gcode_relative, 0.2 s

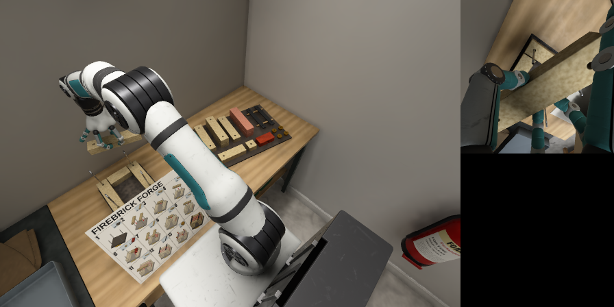R 719 78 268, 0 0 -100, -94 34 0, 47, tips 0 -31 145, 111 -37 131, 18 27 145, -18 26 146, -111 -37 131. Base. Camera -3 135 900, 43 -43 -80, -70 -71 0

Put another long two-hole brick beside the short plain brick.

G91 G1 X6.8 Y36.8 Z6.1 A0.1 B0.4 C10.4 S32.3
